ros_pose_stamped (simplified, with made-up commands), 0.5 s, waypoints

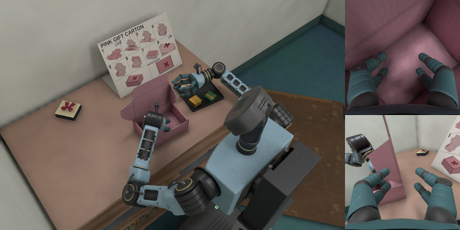R 540 -167 931, 28 95 -12, 93 -30 -21, 52, tips 19 -34 131, 19 34 131, -19 34 131, -19 -34 131. L 500 7 826, 34 -35 -87, -72 -70 0, 64, tips 19 40 131, 19 -40 131, -19 -41 131, -19 39 131. Base. Camera -181 576 2072, 43 -43 -79, -69 -73 2
right_pose: {position: {x: 0.5399, y: -0.1670, z: 0.9310}, orientation: {x: -0.641, y: -0.383, z: -0.488, w: 0.452}}
right_gripper: {position: 0.0515}
right_thumb: {thumb_x: 0.0187, thumb_y: -0.0336, thumb_z: 0.1309}
right_index: {index_x: 0.0186, index_y: 0.0341, index_z: 0.1314}
right_middle: {middle_x: -0.0186, middle_y: 0.0344, middle_z: 0.1306}
right_ring: {ring_x: -0.0186, ring_y: -0.0343, ring_z: 0.1309}
left_pose: {position: {x: 0.5004, y: 0.0072, z: 0.8264}, orientation: {x: 0.891, y: -0.377, z: 0.231, w: 0.099}}
left_gripper: {position: 0.0635}
left_thumb: {thumb_x: 0.0187, thumb_y: 0.0400, thumb_z: 0.1314}
left_index: {index_x: 0.0186, index_y: -0.0397, index_z: 0.1311}
left_middle: {middle_x: -0.0186, middle_y: -0.0411, middle_z: 0.1309}
left_ring: {ring_x: -0.0186, ring_y: 0.0393, ring_z: 0.1311}
base: {forward: 0.0000, left: 0.0000, turn_left: 0.000}

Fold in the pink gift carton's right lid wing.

right_pose: {position: {x: 0.5408, y: -0.1668, z: 0.9303}, orientation: {x: -0.641, y: -0.383, z: -0.487, w: 0.452}}
right_gripper: {position: 0.0517}
right_thumb: {thumb_x: 0.0187, thumb_y: -0.0338, thumb_z: 0.1309}
right_index: {index_x: 0.0186, index_y: 0.0340, index_z: 0.1314}
right_middle: {middle_x: -0.0186, middle_y: 0.0347, middle_z: 0.1308}
right_ring: {ring_x: -0.0186, ring_y: -0.0345, ring_z: 0.1310}
left_pose: {position: {x: 0.4809, y: 0.0106, z: 0.8170}, orientation: {x: 0.923, y: -0.291, z: 0.239, w: 0.075}}
left_gripper: {position: 0.0637}
left_thumb: {thumb_x: 0.0187, thumb_y: 0.0402, thumb_z: 0.1306}
left_index: {index_x: 0.0186, index_y: -0.0398, index_z: 0.1314}
left_middle: {middle_x: -0.0186, middle_y: -0.0420, middle_z: 0.1321}
left_ring: {ring_x: -0.0186, ring_y: 0.0436, ring_z: 0.1321}
base: {forward: -0.0001, left: 0.0000, turn_left: 0.000}
